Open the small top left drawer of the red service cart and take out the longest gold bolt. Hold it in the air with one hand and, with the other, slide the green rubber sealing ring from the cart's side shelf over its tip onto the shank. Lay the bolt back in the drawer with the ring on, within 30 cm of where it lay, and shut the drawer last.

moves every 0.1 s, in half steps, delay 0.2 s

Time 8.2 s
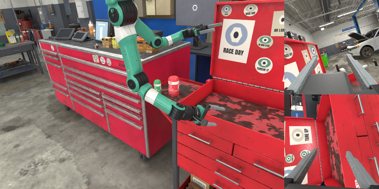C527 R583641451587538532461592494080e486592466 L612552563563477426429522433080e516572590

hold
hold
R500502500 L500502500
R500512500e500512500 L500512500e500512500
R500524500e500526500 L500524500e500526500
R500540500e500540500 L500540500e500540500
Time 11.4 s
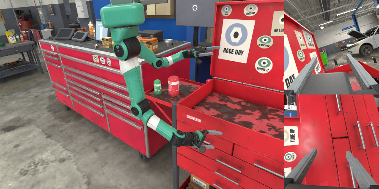C527 R583678451587538532461592494080e487628466 L612589563563477426429522433080e516609590

hold
hold
hold
hold
hold
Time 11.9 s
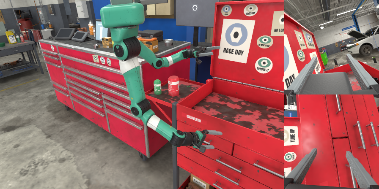C527 R583678451587538532461592494080e487628466 L612589563563477426429522433080e516609590

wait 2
R483516541492480508493
R466532580482462519487
R447546602476450527500
R436550594474450529483
R429552579471450532500
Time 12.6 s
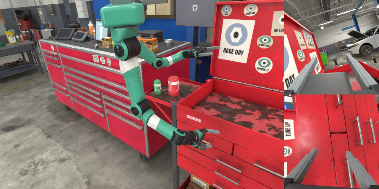C527 R580680458580545539458589485077e486628467 L612589563563477426429522433080e516609590

R427548563472454529500
R447532538480470521500
hold
hold
hold
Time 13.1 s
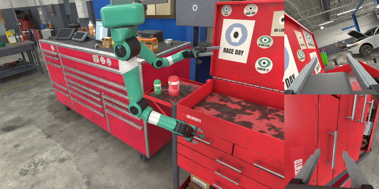C527 R565691476551570551451572450060e483629470 L612589563563477426429522433080e516609590

R511524518500500500474
R518548533
R522554538
R517542529
R513526518500500500500
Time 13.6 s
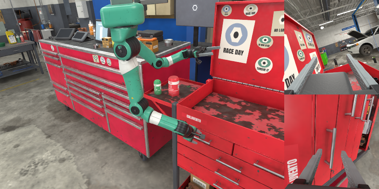C527 R566696479549571551451571449044e485629470 L612589563563477426429522433080e516609590

R509514510
hold
hold
hold
R498502500500500500472
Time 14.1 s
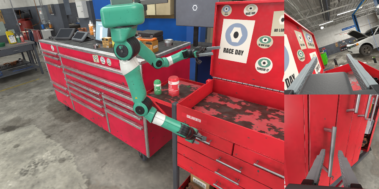C527 R570702483549571551451571449034e490628469 L612589563563477426429522433080e516609590

hold
hold
hold
hold
hold
hold
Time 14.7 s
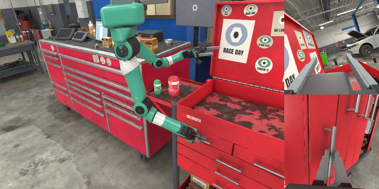C527 R569702484549571551451571449011e489628469 L612589563563477426429522433080e516609590

hold
R483500480
R463500460
R444502438
R430502424
R427502419
R424502416
